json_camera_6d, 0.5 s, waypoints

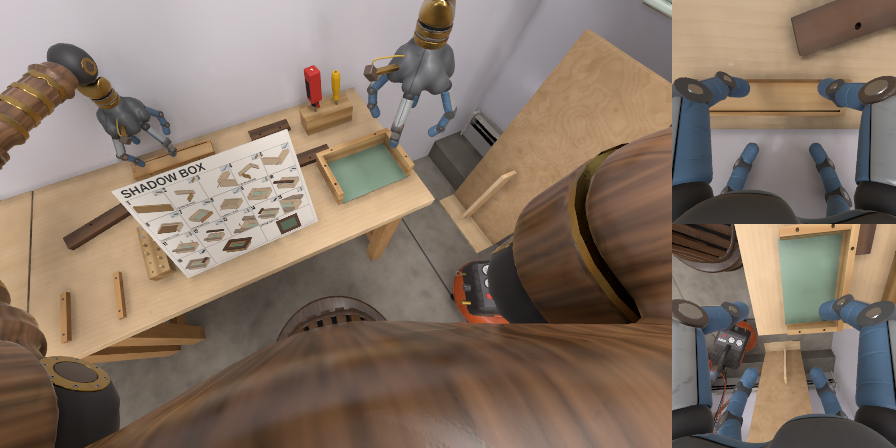R 165 -251 611, 0 42 91, 42 -82 38, 122, tips 0 -71 179, 71 0 179, 0 71 179, -71 0 179. L -610 -260 843, -2 38 93, -34 87 -36, 119, tips 0 69 179, 70 0 179, 0 -69 179, -69 0 179. Base. Camera 746, 0 -42 -91
{"right": {"position": [0.165, -0.251, 0.611], "rotation": [-0.908, -0.382, 0.173, 0.420, -0.824, 0.381], "gripper": 0.122, "thumb": [0.000, -0.071, 0.179], "index": [0.071, 0.000, 0.179], "middle": [0.000, 0.071, 0.179], "ring": [-0.071, 0.000, 0.179]}, "left": {"position": [-0.610, -0.260, 0.843], "rotation": [0.940, 0.324, -0.110, -0.341, 0.868, -0.361], "gripper": 0.119, "thumb": [0.000, 0.069, 0.179], "index": [0.070, 0.000, 0.179], "middle": [0.000, -0.069, 0.179], "ring": [-0.069, 0.000, 0.179]}, "base": [0.000, 0.000, 0.000]}

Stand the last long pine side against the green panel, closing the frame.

{"right": {"position": [0.165, -0.251, 0.611], "rotation": [-0.908, -0.382, 0.173, 0.420, -0.824, 0.381], "gripper": 0.122, "thumb": [0.000, -0.071, 0.179], "index": [0.071, 0.000, 0.179], "middle": [0.000, 0.071, 0.179], "ring": [-0.071, 0.000, 0.179]}, "left": {"position": [-0.609, -0.230, 0.906], "rotation": [0.940, 0.324, -0.110, -0.341, 0.868, -0.361], "gripper": 0.119, "thumb": [0.000, 0.069, 0.179], "index": [0.070, 0.000, 0.179], "middle": [0.000, -0.070, 0.179], "ring": [-0.070, 0.000, 0.179]}, "base": [0.000, 0.000, 0.000]}
